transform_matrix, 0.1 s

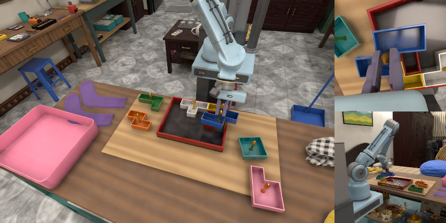R 548 102 124, 50 0 -87, -3 -100 -2, 13. Base. Camera 1033 124 625, -62 -30 -72, -36 93 -8
matrix: 0.868 -0.030 0.496 0.548 -0.035 -0.999 0.001 0.102 0.495 -0.018 -0.869 0.124; gripper: 0.013
base: 0.000 0.000 0.000

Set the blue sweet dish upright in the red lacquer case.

matrix: 0.864 0.048 0.501 0.577 0.035 -0.999 0.036 0.058 0.502 -0.014 -0.865 0.123; gripper: 0.007
